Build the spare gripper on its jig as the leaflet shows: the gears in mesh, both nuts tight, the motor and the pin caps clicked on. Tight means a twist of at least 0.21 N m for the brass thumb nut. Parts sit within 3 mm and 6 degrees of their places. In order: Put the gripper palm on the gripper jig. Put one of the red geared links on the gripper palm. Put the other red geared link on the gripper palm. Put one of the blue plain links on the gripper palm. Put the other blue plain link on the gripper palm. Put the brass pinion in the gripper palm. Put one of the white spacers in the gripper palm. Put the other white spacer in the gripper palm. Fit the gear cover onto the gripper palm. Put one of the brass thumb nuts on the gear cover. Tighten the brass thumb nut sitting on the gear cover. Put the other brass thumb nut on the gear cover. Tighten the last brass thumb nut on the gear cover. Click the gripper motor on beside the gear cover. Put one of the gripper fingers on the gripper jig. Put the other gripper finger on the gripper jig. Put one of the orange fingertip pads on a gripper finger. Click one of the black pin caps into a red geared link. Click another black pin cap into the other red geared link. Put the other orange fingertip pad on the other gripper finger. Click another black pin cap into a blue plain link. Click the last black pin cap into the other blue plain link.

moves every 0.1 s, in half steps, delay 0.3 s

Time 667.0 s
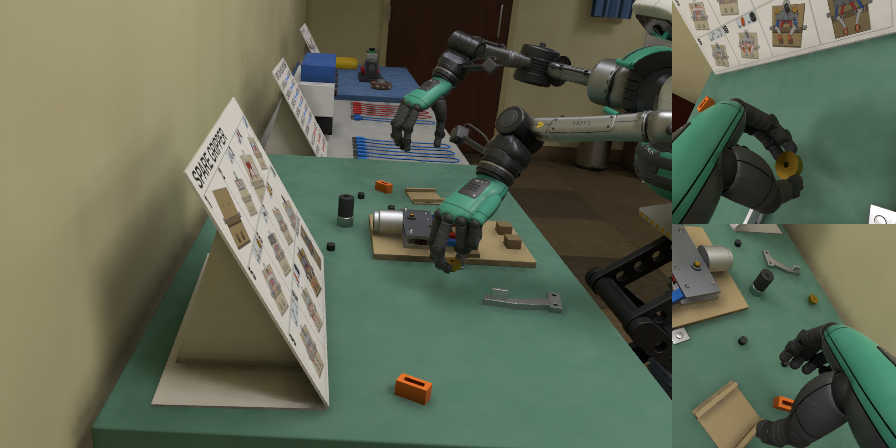C520 R550578597500600500413500451067t515506625i521588626m504588626r488588622l472590609e626544671 L550599486500600501577500564022t515473624i524437625m506435625r490458556l478458551e630533444

L473476581500482500500
L464488606498478501500e417472593
L461494614498478501500
L465498603498480501500
L473500585500484500500
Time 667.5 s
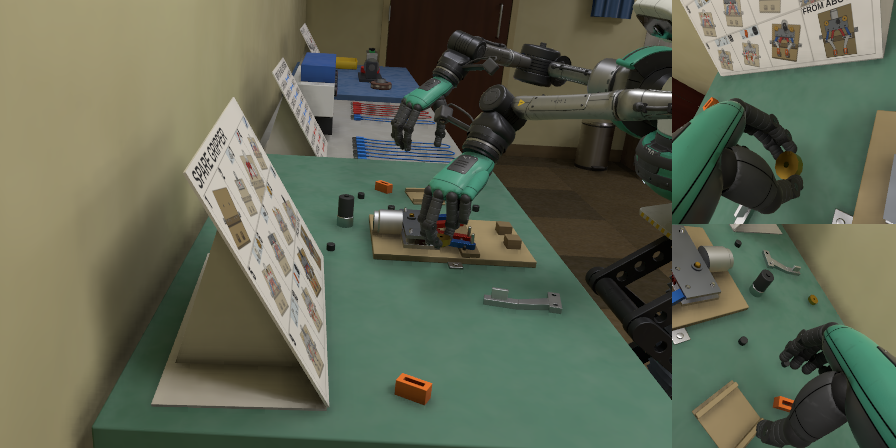C520 R550578597500600500413500451067t515506625i521588626m504588626r488588622l472590609e626544671 L545593498499600500570501572022t515473624i524437625m506435625r490458556l478458551e622529451

L481506558500488500500
L488512533
L494508516501498502500
hold
hold
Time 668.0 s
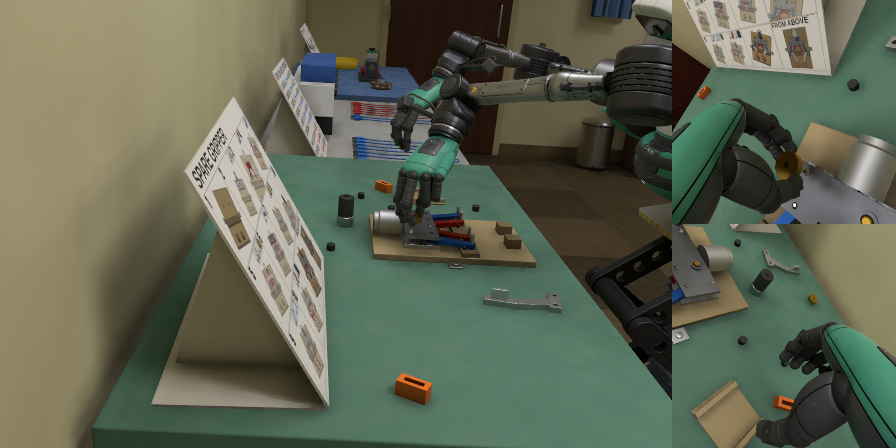C520 R550578597500600500413500451067t515506625i521588626m504588626r488588622l472590609e626544671 L538594520499600499558501581022t515473624i524437625m506435625r490458556l478458551e606528475

hold
hold
L502504499
L504508498499500498500
L504508498
L502506499
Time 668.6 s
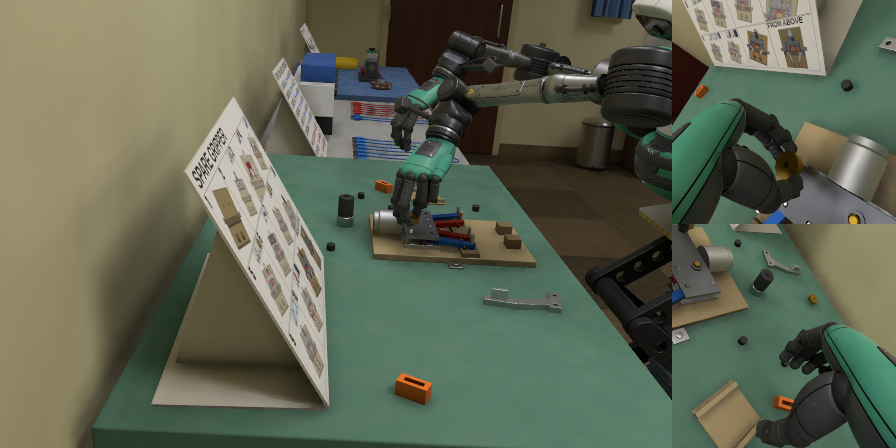C520 R550578597500600500413500451067t515506625i521588626m504588626r488588622l472590609e626544671 L537594521499600499558502582022t515473624i524437625m506435625r490458556l478458551e605529477

L502504499
L502504499
L500506500e501496502
L500506500
hold
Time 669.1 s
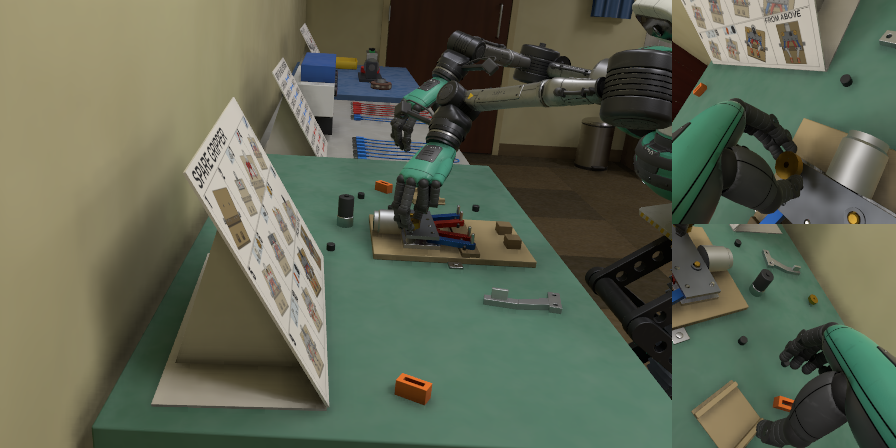C520 R550578597500600500413500451067t515506625i521588626m504588626r488588622l472590609e626544671 L538596521500600499558501581022t515473624i524437625m506435625r490458556l478458551e605530477

hold
hold
L500504500502544499500
L500506500504590498500e536500424
L502506499502612499500
L504506500502614499500e550512416
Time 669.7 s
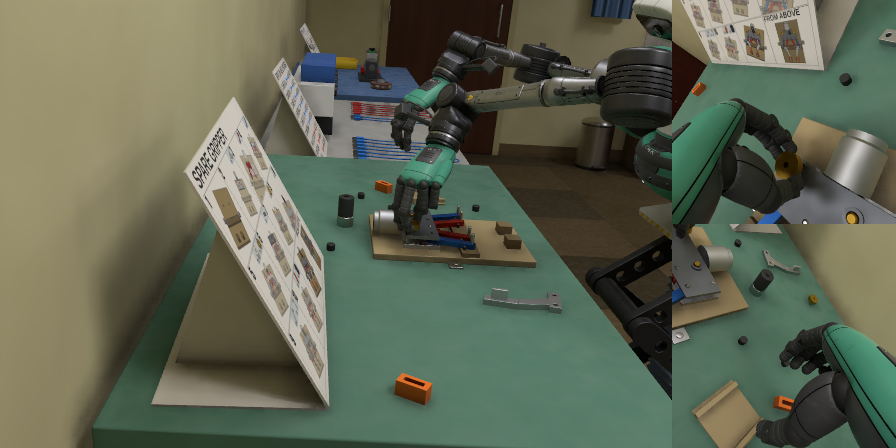C520 R550578597500600500413500451067t515506625i521588626m504588626r488588622l472590609e626544671 L538597521499600499558501582021t515473624i524437625m506436625r490458556l478458551e605529477

L503506501500612500500t500480494m500508497r500499499
L503506501500608500500e543518441
L504504500500600500500
L504504500502592499500
L502504499502586499500
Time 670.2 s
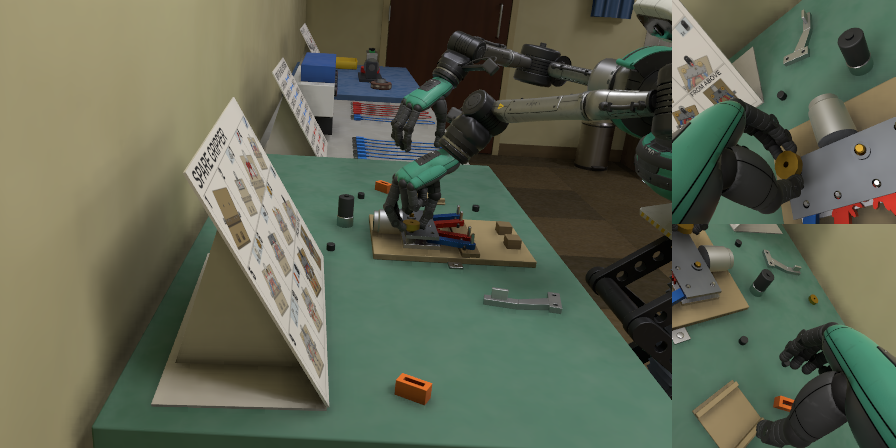C520 R550578597500600500413500451067t515506625i521588626m504588626r488588622l472590609e626544671 L538597521501600500600499505021t516473624i524437625m506436625r490458556l478458551e615531458

L502504499502584499500
R500498500 L502504499503586501500e483556507
L502504499500590500500e474566520
L501504497500598500500
L501504497500608500500
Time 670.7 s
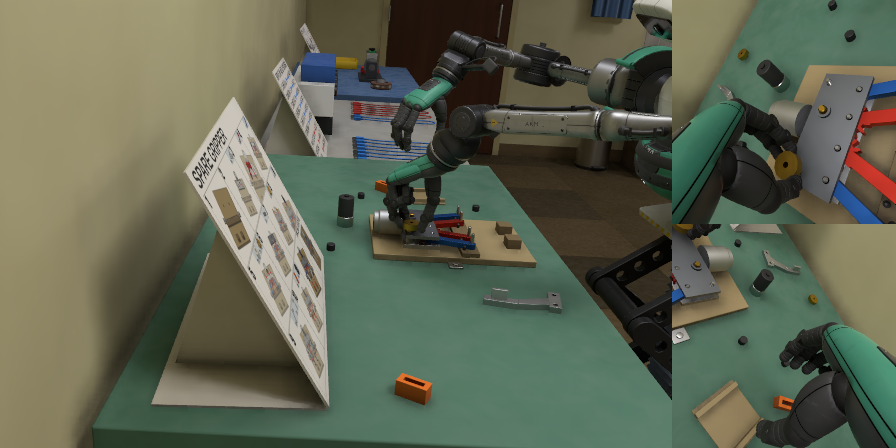C520 R550578597500600500413500451067t515506625i521588626m504588626r488588622l472590609e626544671 L538597521501600499572498430021t514473624i524437625m506435625r490457556l478458551e619538452

L501504497502614499500e438516591
L502504499501598497500
L502504499501556497500
hold
hold
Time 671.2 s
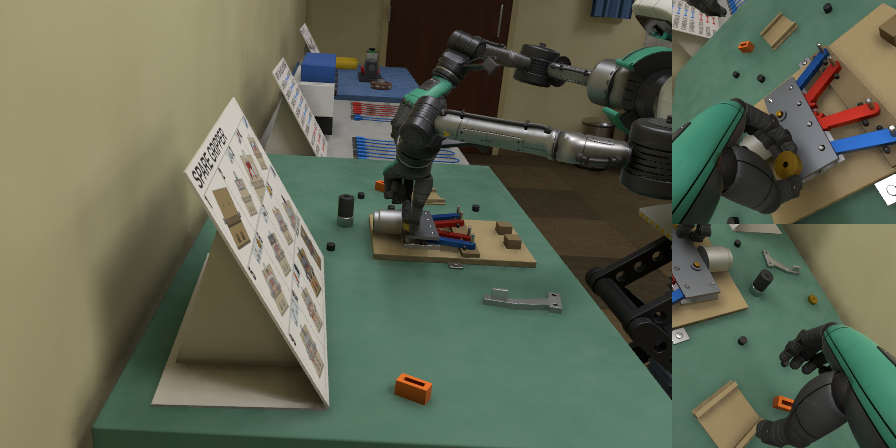C520 R550578597500600500413500451067t515506625i521588626m504588626r488588622l472590609e626544671 L538598521500600499490499401021t515472624i524437625m506435625r490457556l478458551e608549465

Lt502483495i498509497m500508497
Lt501493498i499504499m500503499
L500504500498500501500t500501500i500499500m500499500
Lt500501500
Lt500501500i500498500m500498500
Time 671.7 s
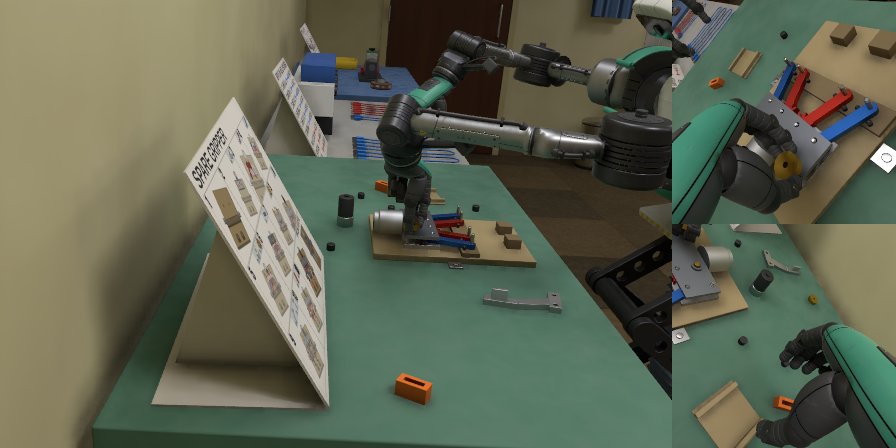C520 R550578597500600500413500451067t515506625i521588626m504588626r488588622l472590609e626544671 L539598521500600500466500406021t514473624i524437625m506435625r490457556l478458551e604549472

Lt500502500i500498500m500498500
Lt500503500i500496500m500496500
hold
Lt500501500i500496500m500498500r500501502l500501502
Lt501500500r500502506l500501504
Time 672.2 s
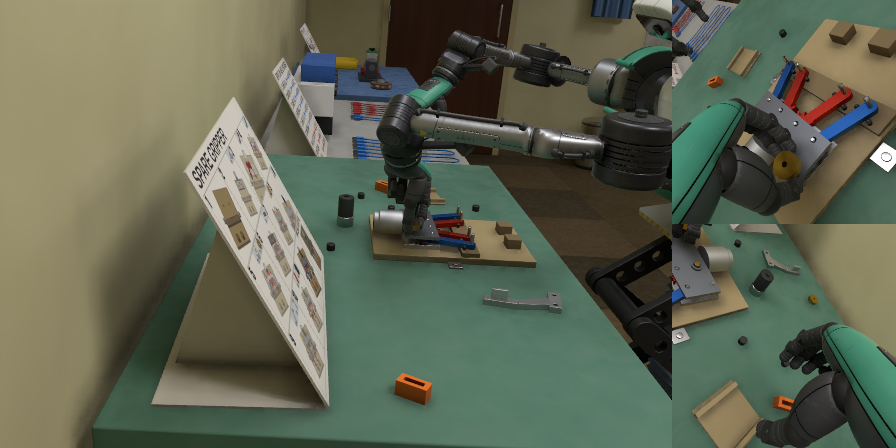C520 R550578597500600500413500451067t515506625i521588626m504588626r488588622l472590609e626544671 L539598521500600499466499406027t514475624i524434625m506433625r490457556l478458551e604549472

Lr500502506l500501503
Lr500501502l501501505
Lr500500504
Lr500500504l501501504
Lr500500504l500500502
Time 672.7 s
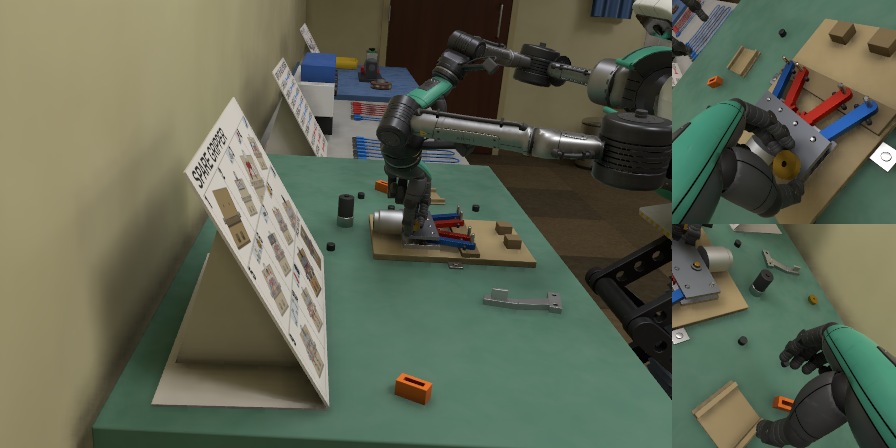C520 R550578597500600500413500451067t515506625i521588626m504588626r488588622l472590609e626544671 L539598521500600499466499406033t515477624i524430625m506430625r490459561l478460554e604549472

Ll500500501
L502500499500498500500r500500501l500500501
L502498499500464500500
L499496498500420500500
L501496497500394500500e562484405
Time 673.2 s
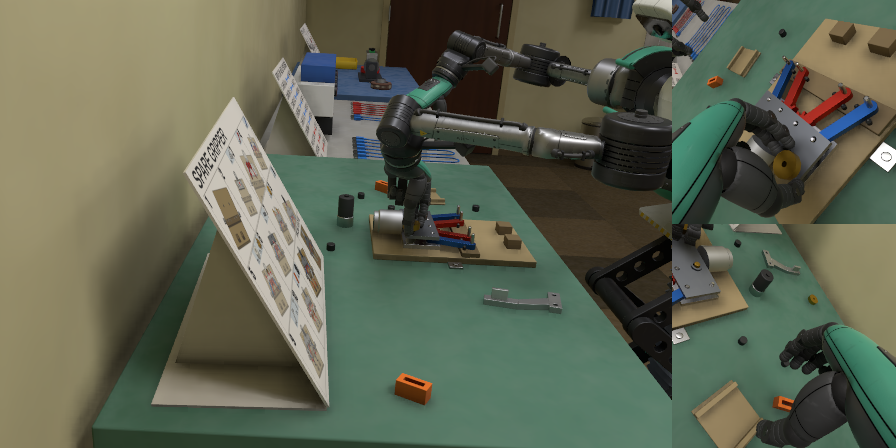C520 R550578597500600500413500451067t515506625i521588626m504588626r488588622l472590609e626544671 L539598521500600499466499406033t515477624i524429626m506430625r490460565l479461559e604549472

L504496498501390502500
L503498501503396501500
L502498504503406501500e537466463
L502498504501412502500
L501498502501412502500
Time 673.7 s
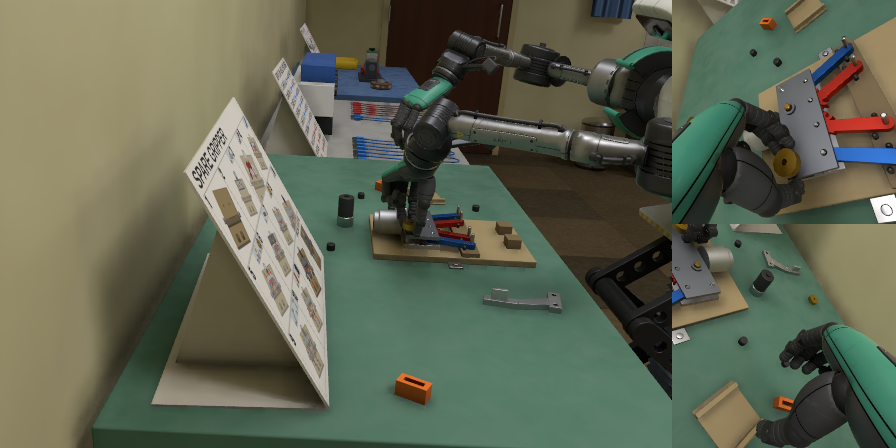C520 R550578597500600500413500451067t515506625i521588626m504588626r488588622l472590609e626544671 L539598520501600498531497405033t515477624i524429626m506430625r490460566l479461560e614547456

L501500502501412502500
L498500501500408500500
L499500503500400500500
L499498503500392500500
L498498501498388501500
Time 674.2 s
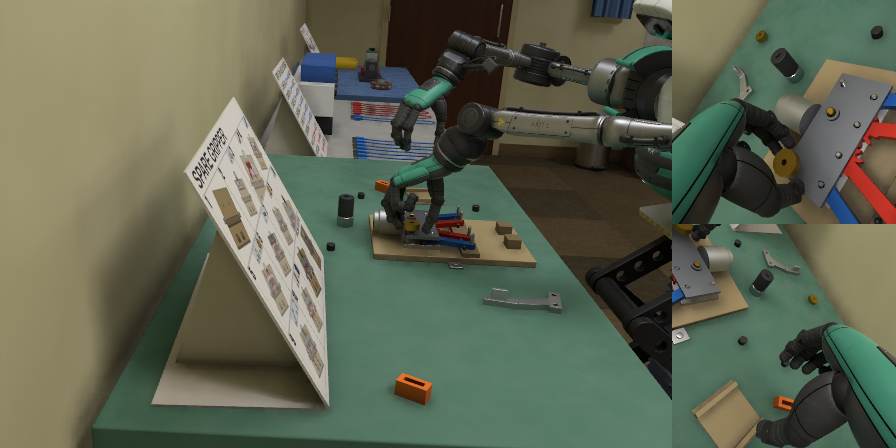C520 R550578597500600500413500451067t515506625i521588626m504588626r488588622l472590609e626544671 L539598521501600500591499458033t515477624i524429626m506430625r490460566l479461560e620539451

L497500499497386499500e445492581
L498500501497386499500
L501498502497406499500
L503500503497448499500
L502500499
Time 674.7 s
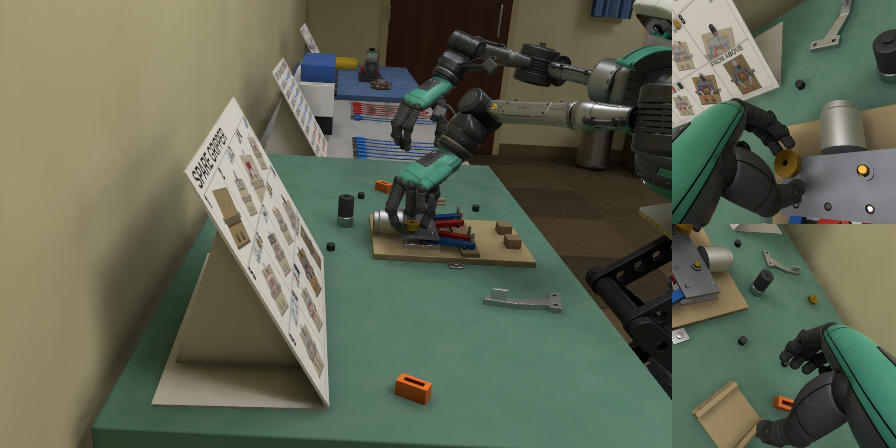C520 R550578597500600500413500451067t515506625i521588626m504588626r488588622l472590609e626544671 L538598521500600501586499550033t515477624i524429626m506430625r490460566l479461560e610536464

hold
hold
L501498502t500496500i500505500m500505500
L500496500t500490500i500511500m500510500
Lt500498500i500502500m500501500
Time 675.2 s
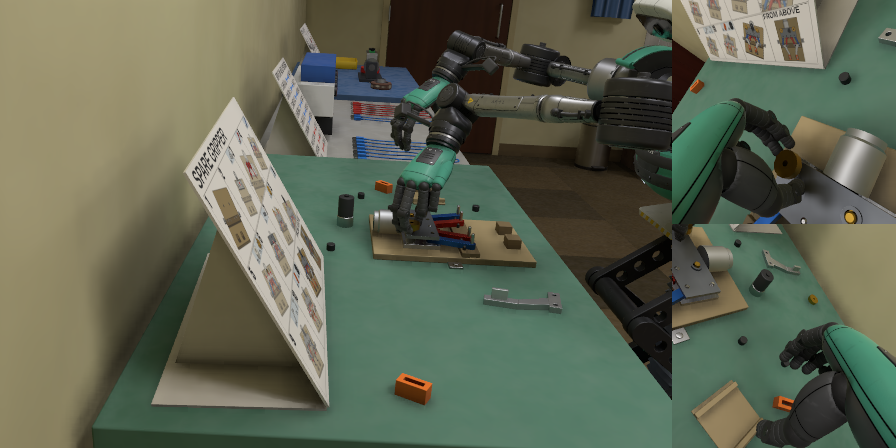C520 R550578597500600500413500451067t515506625i521588626m504588626r488588622l472590609e626544671 L538597521499600500557500582033t515477624i524429626m506430625r490460566l479461560e604537475

L502498499500508500500t501494498i499502498m500502498r500500498l500500498
L503500501500546500500t501485495i499505497m500505496r500500497e518490464
L503500501500586500500t501481494i499509497m500508496l501500497
L504498498500608500500t501483495r500500497e551498414
L504496498500614500500t500483495i499509498m500509497r500500497l501499497
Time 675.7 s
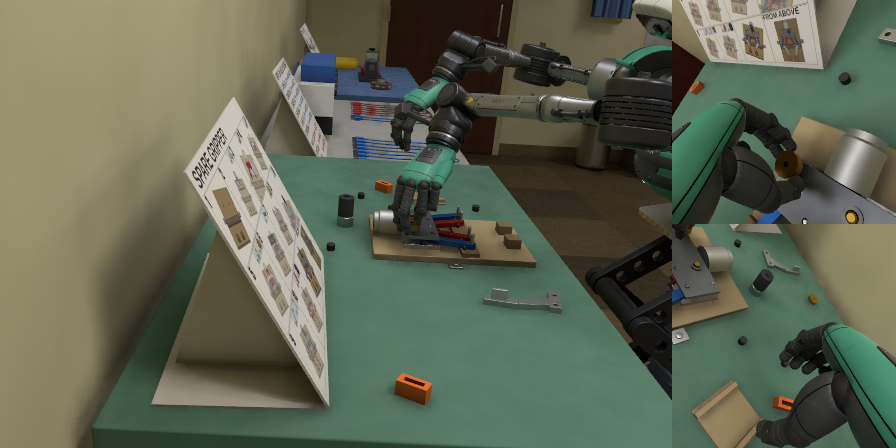C520 R550578597500600500413500451067t515506625i521588626m504588626r488588622l472590609e626544671 L538597521500600500559500581025t515474624i524433625m506433625r490460566l478461559e604537474

L504498498500614500500
L504498498502610499500r500500497l500500498e544516445
L501498497503602501500m499510497l500500498
L501498497503594501500r500499497l500500498
L501498497503588501500
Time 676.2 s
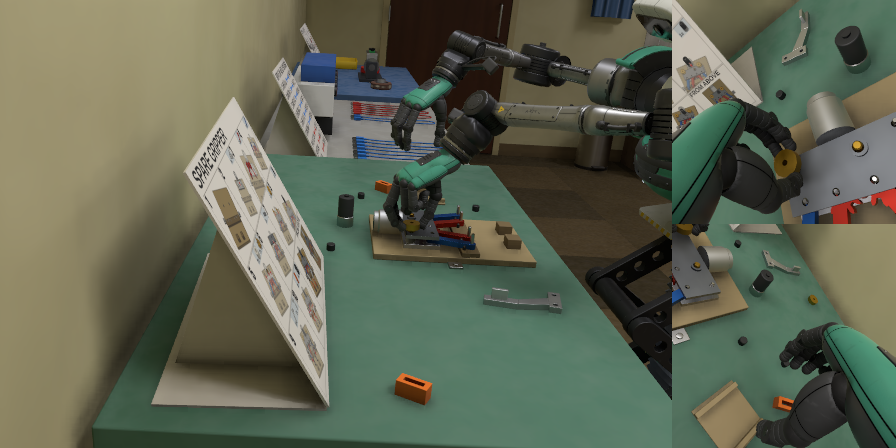C520 R550578597500600500413500451067t515506625i521588626m504588626r488588622l472590609e626544671 L538598521501600499600499504022t516471623i524434625m506433624r490460561l479460555e615538456

L499496498502588499500r500499498l500499498
L499496498500588500500e481542517
L499498498500596500500e468552533
L499498498502606499500r500499499l500499499
L499498498502614499500
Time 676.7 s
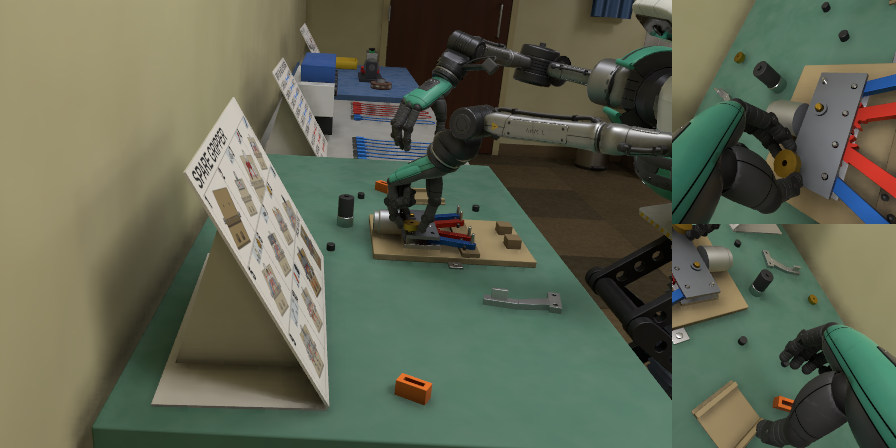C520 R550578597500600500413500451067t515506625i521588626m504588626r488588622l472590609e626544671 L539598521501600498569498427022t516471623i524435625m505433625r490459557l479460552e619543451

L499498498502614499500
L500496500502582499500t499483495r499499500
L503496501501538497500
L503496501
hold
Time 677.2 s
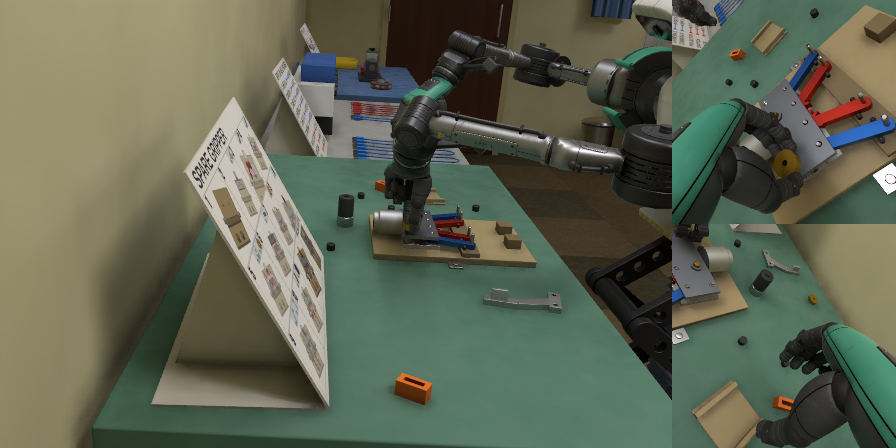C520 R550578597500600500413500451067t515506625i521588626m504588626r488588622l472590609e626544671 L538598520499600499481498402022t516471623i524435625m505433625r490458556l478458551e607552467

Lt500484495i498507498m501508497
Lt500493498i499503499m500504499
Lt500501500i500499500m499500500
Lm499499500
Lt500501500i500498500m500498500
Lt500501500i500498500m500497500
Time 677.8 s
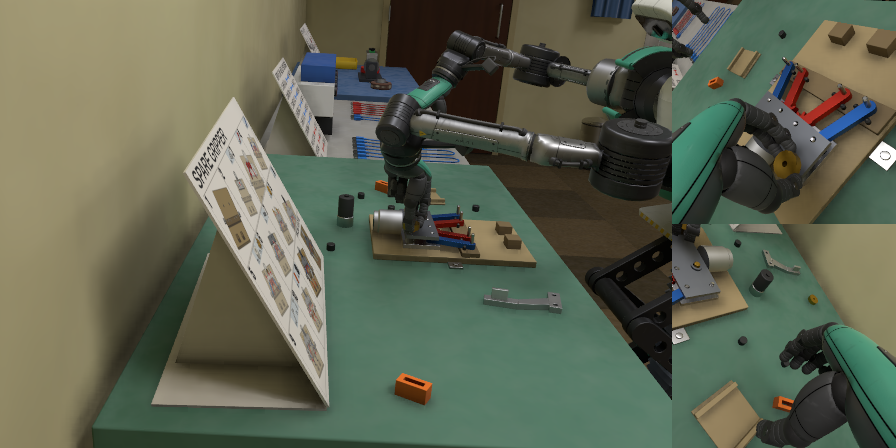C520 R550578597500600500413500451067t515506625i521588626m504588626r488588622l472590609e626544671 L538598520500600499465499406023t515472624i524435625m506433625r490457556l478458551e604552472

Lt500501500i500498500
Lt500501500m500499500
Li500499500
hold
hold
L500500500500468500500t500501500i500499500r500501501l500501501e520496464
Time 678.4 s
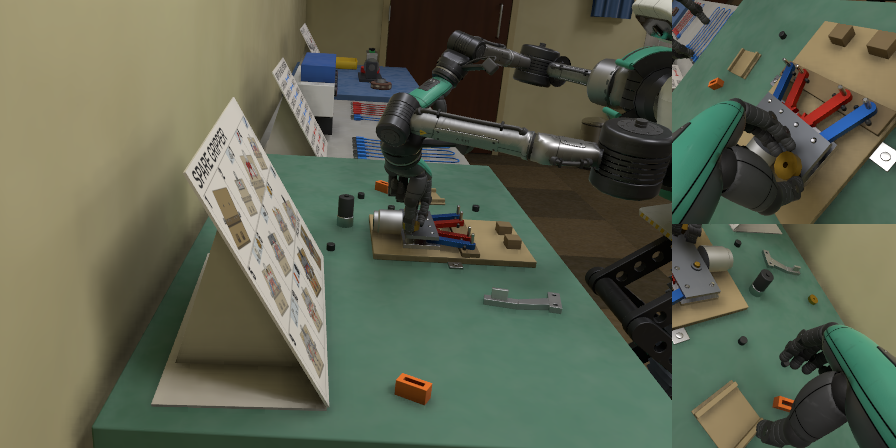C520 R550578597500600500413500451067t515506625i521588626m504588626r488588622l472590609e626544671 L539597521500600499465499406029t515475624i524432625m505430625r490457556l478458551e604552473

L500500500498422501500m501500500r500501504
L501500497500394500500t500501500i500499500r500501504l501503503
L504500498503386501500i500499500l501502505e563486413
L503498501503392501500t500501500r500500502l500500504
L502496504501402502500r500500502l500500503
L502498504501406502500r500500502
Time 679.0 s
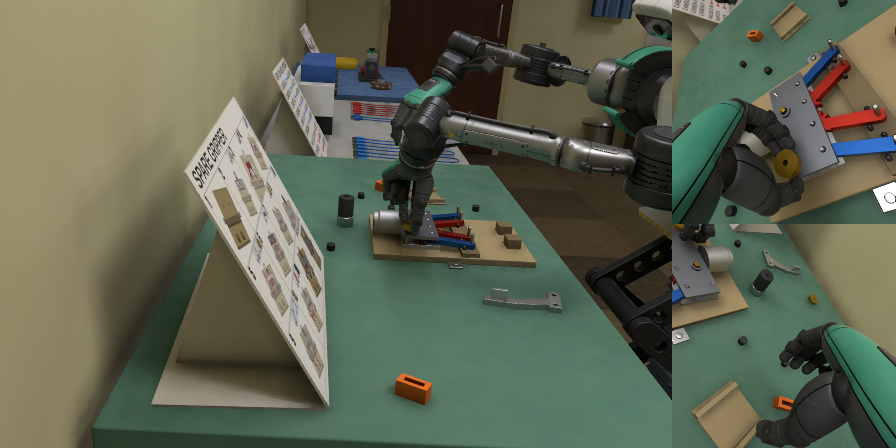C520 R550578597500600500413500451067t515506625i521588626m504588626r488588622l472590609e626544671 L538598520501600498520498402031t515476624i524431625m506430625r490459560l478460553e611551460

L501498502501408502500r500500502l501501502
L501498502501410502500r500500502l501500502e500492500
L501498502501402502500r500500502
L499498503500392500500
L496498502498388501500r500501501l500500501
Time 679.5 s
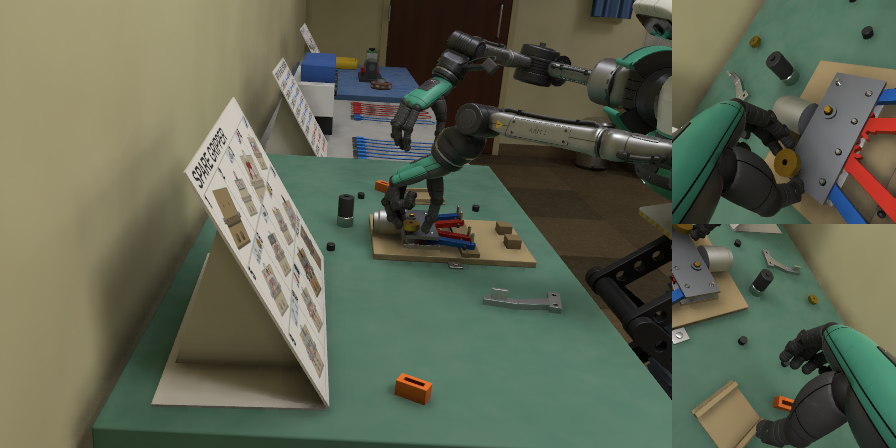C520 R550578597500600500413500451067t515506625i521588626m504588626r488588622l472590609e626544671 L539598521501600499588499453032t515476624i524430625m506430625r490459563l478461558e620545450

L496498502498386501500r500501501
L498500501497386499500e441486587
L500500500497386499500r500500501
L500496500497418499500i500499500e463492572
L503500501497462499500
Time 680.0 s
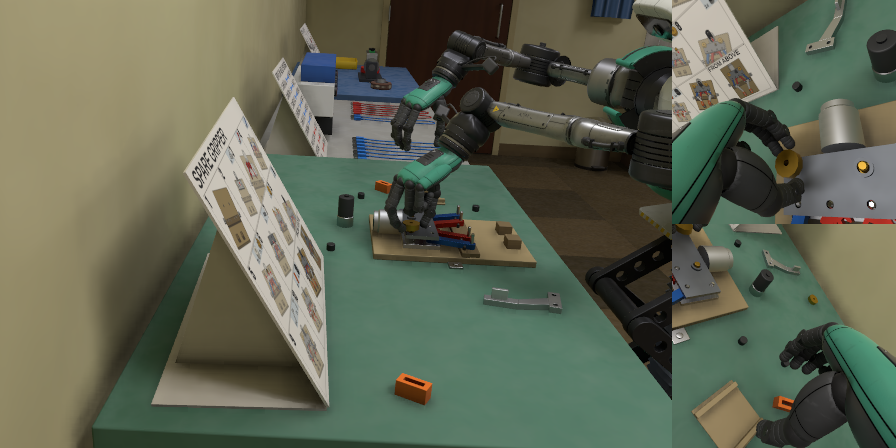C520 R550578597500600500413500451067t515506625i521588626m504588626r488588622l472590609e626544671 L538597521500600501589499546032t515476624i524430625m506430625r490460565l478461559e611545460

L502498499
hold
Lm500501500
Lt500495500i500506500m500507500
L498500501t500490500i500511500m500510500
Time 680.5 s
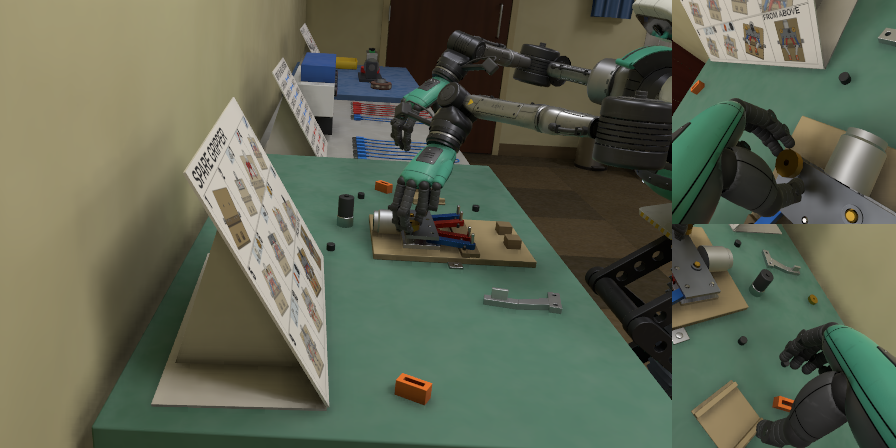C520 R550578597500600500413500451067t515506625i521588626m504588626r488588622l472590609e626544671 L538597521500600500558500582032t515476624i524429625m506430625r490459566l478461559e604543474

Lm500505500
Lt500499500i499498500m500501499
L501502502502532499500t501490497i499500499m500504497r500500498l501500498
L503502501502578499500t502484495i498504498m500508496r500500497
L502500499500606500500t501488496i499505498m500507497l501499497e549496415
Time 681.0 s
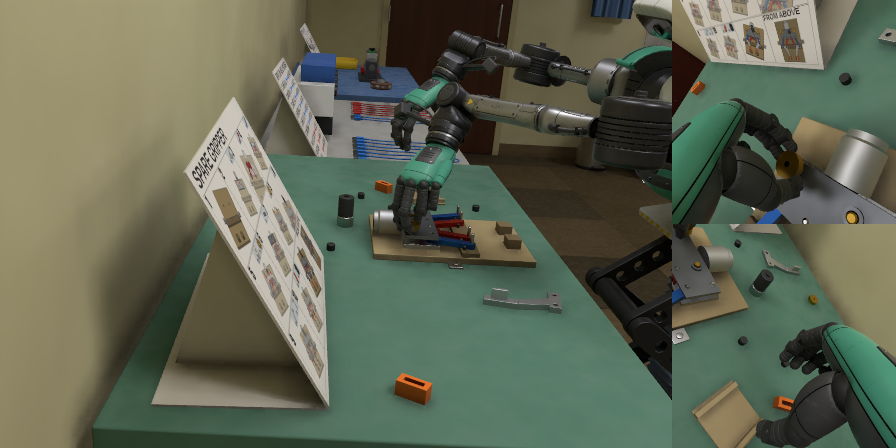C520 R550578597500600500413500451067t515506625i521588626m504588626r488588622l472590609e626544671 L538597521500600500558500582023t515473625i525435626m506434626r490459566l478461559e604543474

L502500499500612500500t501487496i499506498m500508497r500500497
L502498499500614500500t501485495i499507498m500509497r500500497l501500498
L502498499503614501500t501484495l500500498e551508440
L502498499503608501500r500500497l500500498
L502498499503598501500t500484495l500500498
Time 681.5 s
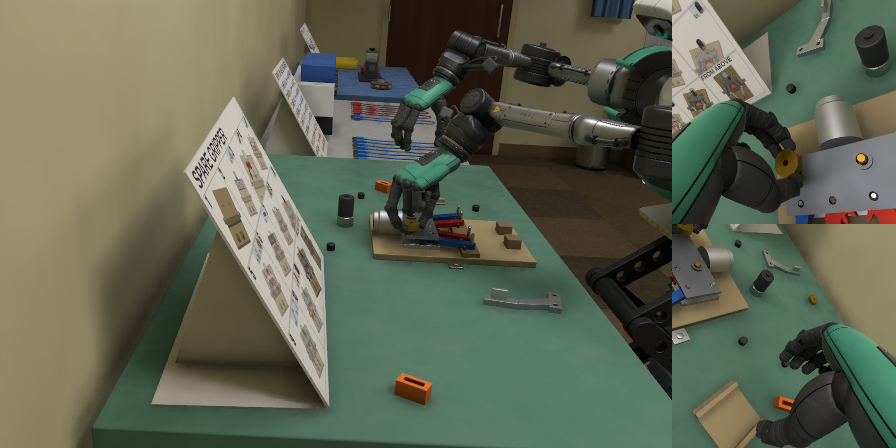C520 R550578597500600500413500451067t515506625i521588626m504588626r488588622l472590609e626544671 L538598521501600499598499519022t516471624i523434625m506434625r490459562l479460556e612543460

L502498499503592501500r500499497l500499498
L500498500502590499500
L499498498500592500500
L499498498500598500500m500509496r500499498l500499498
L499498498500606500500e452516557
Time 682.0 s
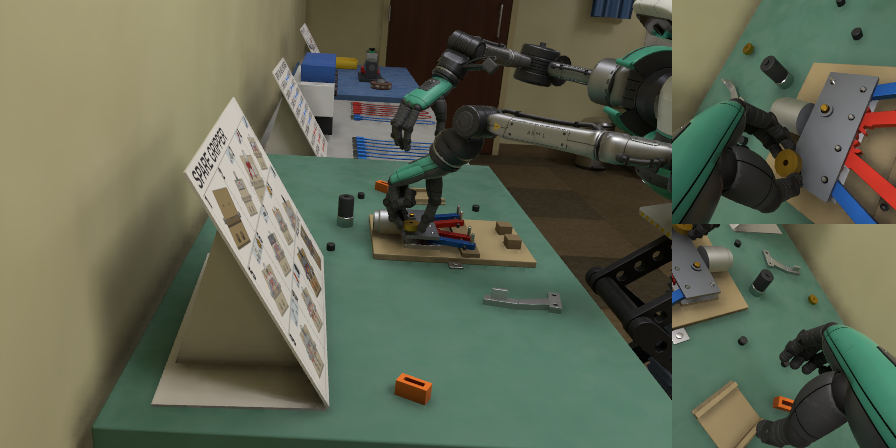C520 R550578597500600500413500451067t515506625i521588626m504588626r488588622l472590609e626544671 L539598521501600499575499434022t516471624i523434625m506434625r490459558l478460553e620546450

L499498498500612500500
L499498498500614500500
L502498499502584499500
L503498501500538500500
Lt499485495m500509497r499499500
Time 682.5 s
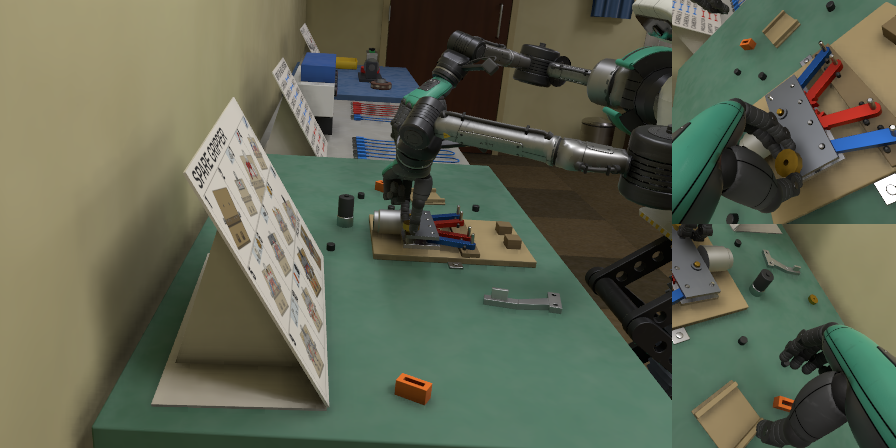C520 R550578597500600500413500451067t515506625i521588626m504588626r488588622l472590609e626544671 L538598520500600499492499400022t516471624i523434625m506434625r490458556l478458551e610552462

Lt499487496i499506498m500508497
Lt498491497i500504499m500506498
hold
Lt500493498i500502499m500504499
Lt500498500i499500500m500501500
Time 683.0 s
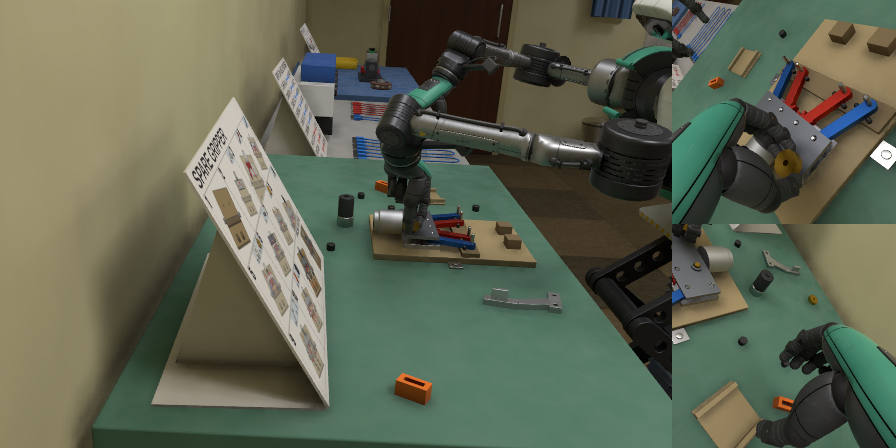C520 R550578597500600500413500451067t515506625i521588626m504588626r488588622l472590609e626544671 L538598520500600499465499406022t515471624i523434625m506434625r490457556l478458551e604552473

Lt501500500i499499500m500499500
Lt500501500i500499500m500499500
Lt500501500i500498500m500498500
Lt500501500i500498500
Lt500501500
Li500501500
Lt500502500i500500501m500499500r500502502l500501501
Lt500502500i500499500r500501504l501502505
L500498500500488500500t500502501l500501504
L500500500500446500500r500501506l501501503e530496442
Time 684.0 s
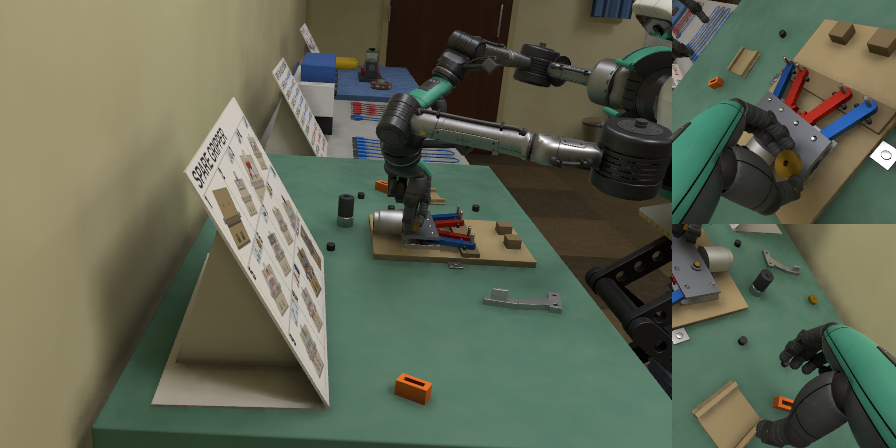C520 R550578597500600500413500451067t515506625i521588626m504588626r488588622l472590609e626544671 L538598520500600499465499406028t515474624i523431625m506431625r489457556l478458551e604552473

L502500499500406500500t500501500i500499500l500500502
L504498498500388500500r500501505
L504498500503388501500r500500502l500500502e559480423
L502496504503398501500r500500502
L502498504503406501500l501500502
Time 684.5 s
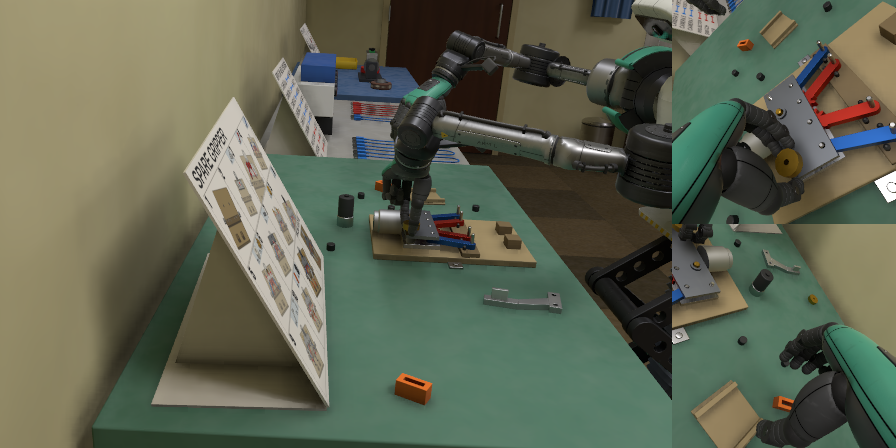C520 R550578597500600500413500451067t515506625i521588626m504588626r488588622l472590609e626544671 L538598520500600498510498401031t515476624i523430625m506430625r490460563l478460556e610551463

L502498504501408502500m501500500
L501498502501408502500
L499498503501406502500l500500501e489496511
L499500503500398500500
L498500501498390501500
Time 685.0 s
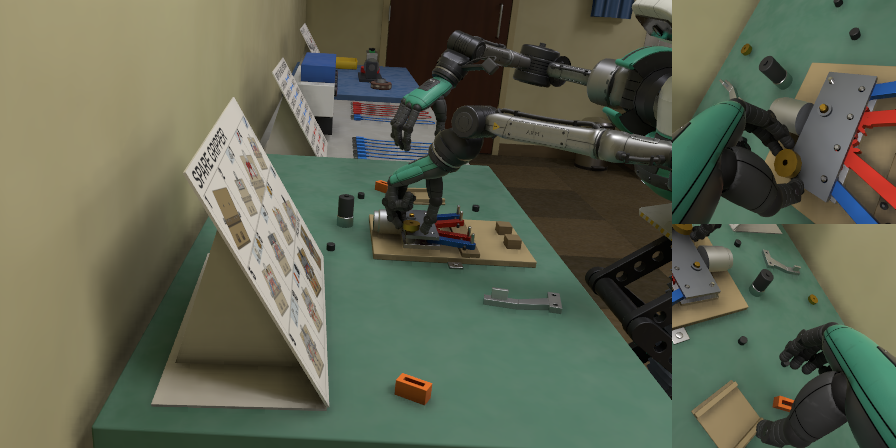C520 R550578597500600500413500451067t515506625i521588626m504588626r488588622l472590609e626544671 L539598521501600499584499446032t515477624i523430625m506430625r490460566l479460558e620546450

L496498502498386501500
L496498502498386501500e444490578
L498498501497386499500e445484590
L500496500497398499500
L503498501497440499500
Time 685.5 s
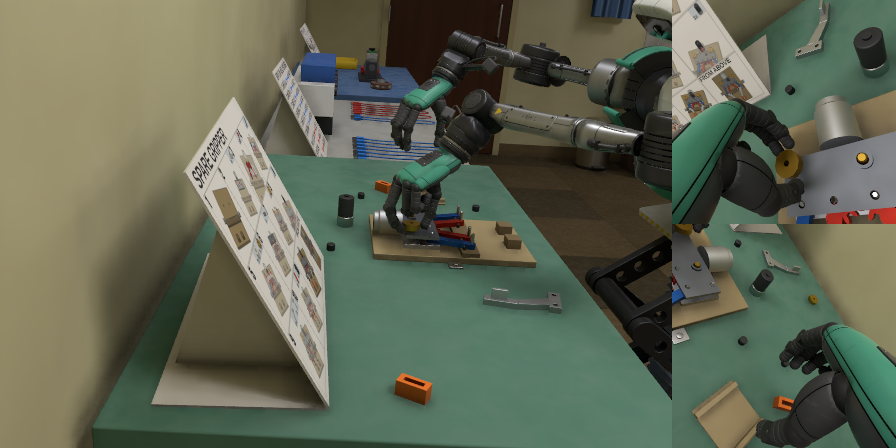C520 R550578597500600500413500451067t515506625i521588626m504588626r488588622l472590609e626544671 L538598521500600501593499537032t515477624i523430625m507430625r490460566l478460559e613545458

hold
L502500499499496498500
hold
hold
Lt500497501i500502501m500504500
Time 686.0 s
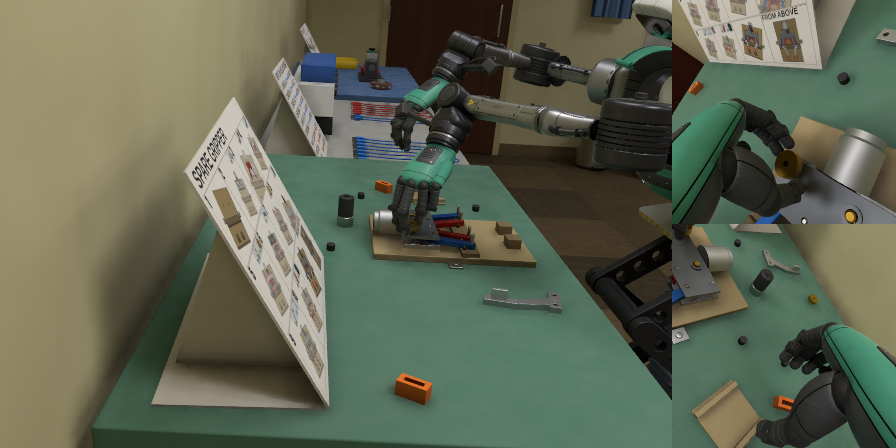C520 R550578597500600500413500451067t515506625i521588626m504588626r488588622l472590609e626544671 L538597521500600500558500581032t515477624i523430625m507430625r490460566l478460559e604544473

Lt500492501i500508501m500510500
Lt500490500i500510500m500505500
L501500502498508501500t500497499i500507499m500500499
L501500502500546500500t501493498i500503499m499504498e519490462
L503500501500588500500t502485496i499507498m499509497r500500497l501500498
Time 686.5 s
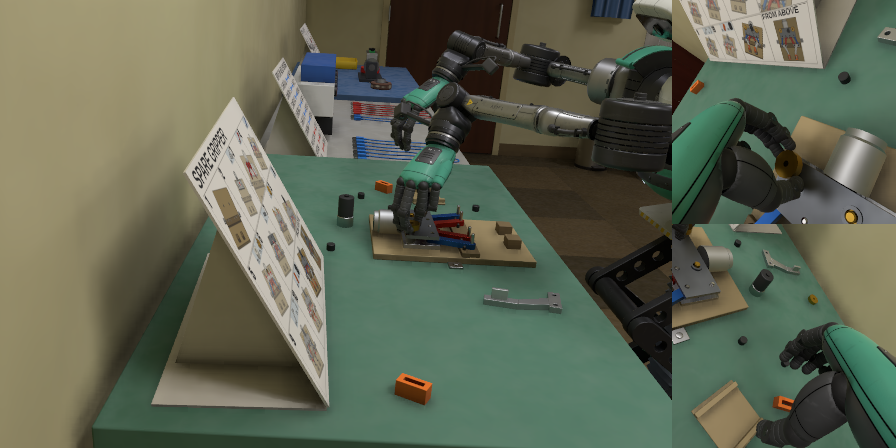C520 R550578597500600500413500451067t515506625i521588626m504588626r488588622l472590609e626544671 L538597521500600500558500582025t515473625i524434626m507434626r490460566l478460559e604544474

L504498498500610500500t502480494i498509497m499512496
L504498498501614502500t501478493i498510497m500512496r500500497l501499497e557504418
L502498499503614501500i498511496m500512495r500500497
L502498499502612499500l501500498
L502498499502604499500r500500497l500500498
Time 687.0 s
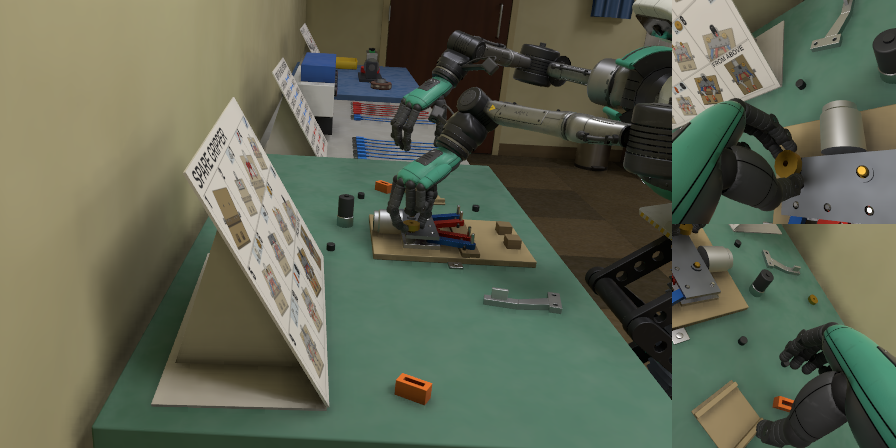C520 R550578597500600500413500451067t515506625i521588626m504588626r488588622l472590609e626544671 L538598521501600499595500532021t517471625i524435626m506434626r490460564l479460557e610543462

L502498499503596501500t499479493l500500498e521510478
L502498499503592501500r500499497l500500498
L501498497503590501500
L499498498502592499500r500499497l500499498
L499498498502600499500e460536545
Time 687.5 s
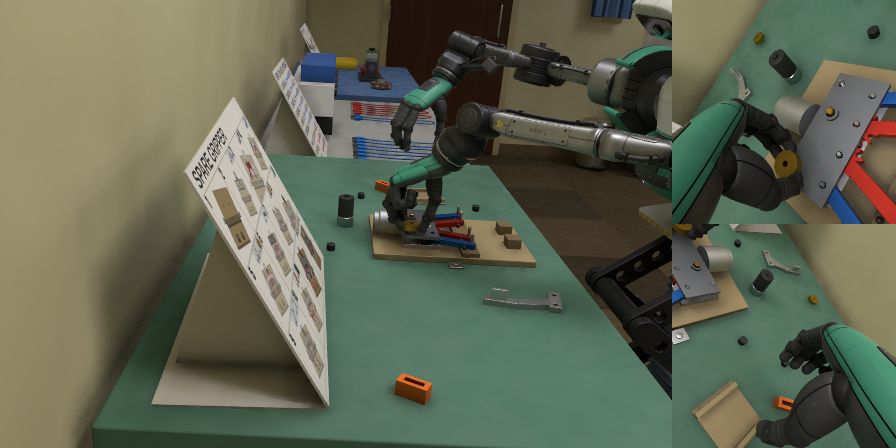C520 R550578597500600500413500451067t515506625i521588626m504588626r488588622l472590609e626544671 L539598521500600499582499442021t516471624i524436625m506434625r490460560l478460554e620546450

L499498498502610499500
L499498498502614499500r500499499l500499499
L500498500502608499500
L500496500501568497500
L501496502499526498500t499479493m500512496r500498499
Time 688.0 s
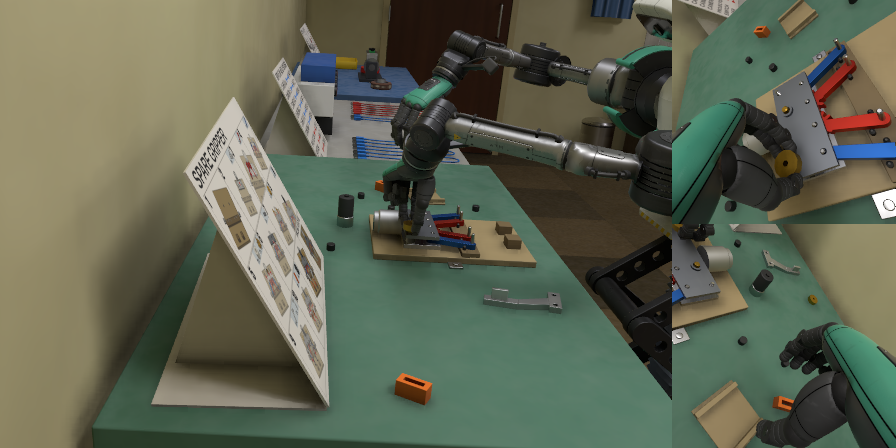C520 R550578597500600500413500451067t515506625i521588626m504588626r488588622l472590609e626544671 L538598521500600499505499400021t516471624i524435625m506434625r490459557l478459552e613553459

hold
hold
hold
hold
hold
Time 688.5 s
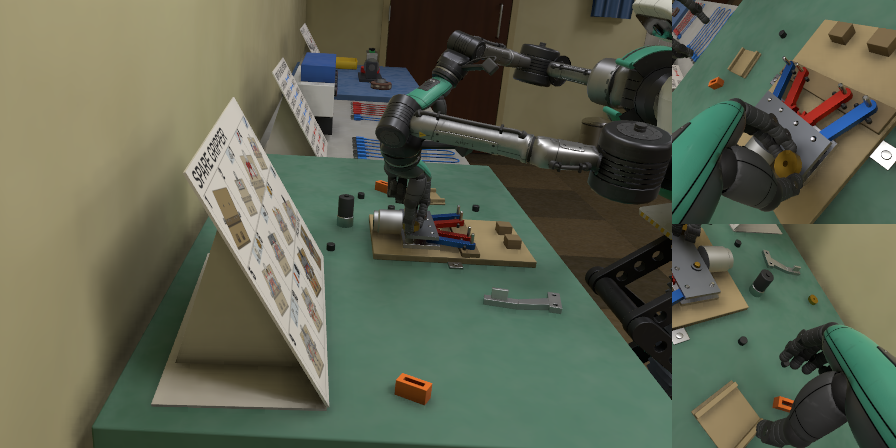C520 R550578597500600500413500451067t515506625i521588626m504588626r488588622l472590609e626544671 L538598521500600500465500406021t515471624i524436625m506434626r490457556l478458551e604553473

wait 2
L501496502t499489497i499505499m500506498
Lt500499500i500501500m500501500
Lt500501500i500499500m500499500
Lt500501500i500498500m500498500
Lt500501500i500497500m500498500
L502498499t500501500i500497500m500497500
Lt500503500i500496500m500496500r500502504l501502502
Lt500503499m500498499l500501503
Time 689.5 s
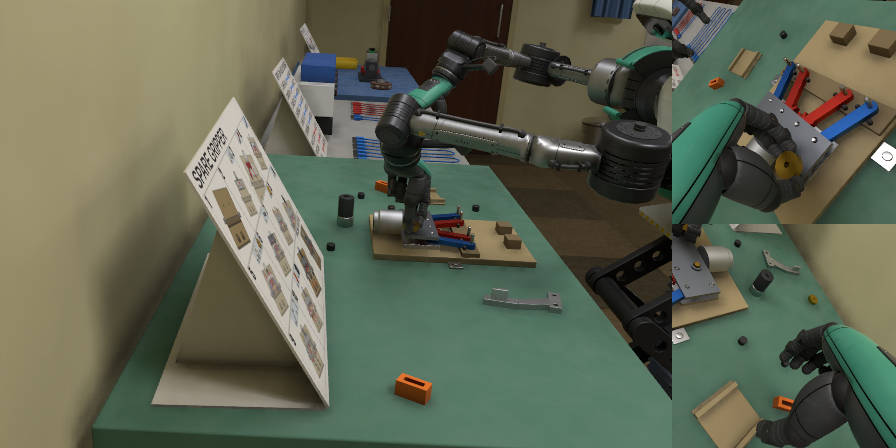C520 R550578597500600500413500451067t515506625i521588626m504588626r488588622l472590609e626544671 L538597521500600499465499406026t515474625i524434626m506433626r490457556l478458551e604553473

Lt500502499r500502507l501502505
Lr500500504l500501503
Lr500500504
Ll500500502
L500500500500476500500r500500502
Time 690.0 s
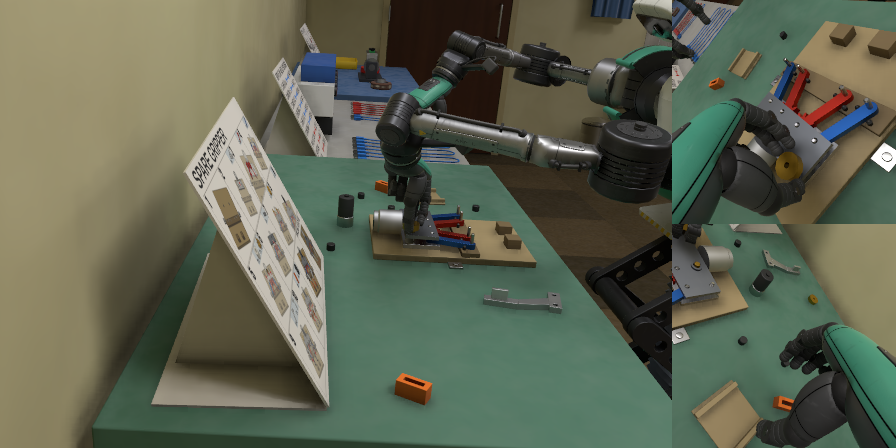C520 R550578597500600500413500451067t515506625i521588626m504588626r488588622l472590609e626544671 L538597521500600499465499406033t515477624i524430626m506429625r490459560l478459554e604553473

L500500500500432500500r500500502e539500427
L502500499500400500500l500500502
L504498500501388502500r500501501
L503498503503390501500e555480429
L502496504503398501500l501501501
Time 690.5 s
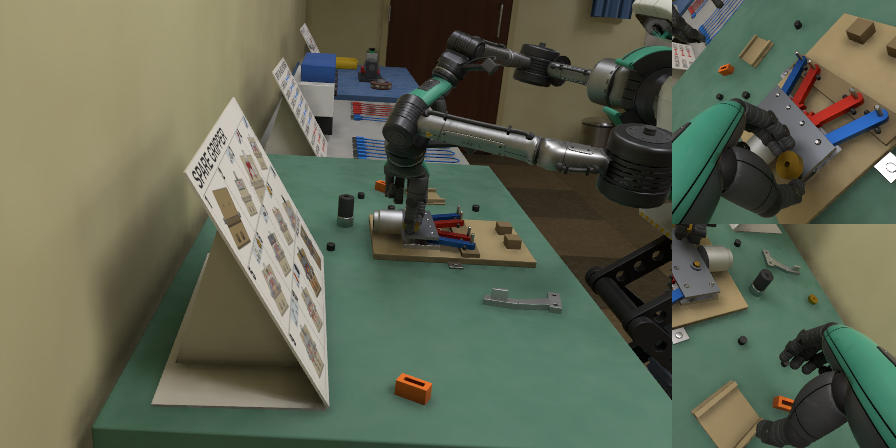C520 R550578597500600500413500451067t515506625i521588626m504588626r488588622l472590609e626544671 L538598521500600499486499401033t515477624i524429626m506429625r490459565l478460557e607553467

L502498504501402502500
L502498504501406502500
L501498502501406502500e498498501
L501498502500400500500
L499500503500392500500
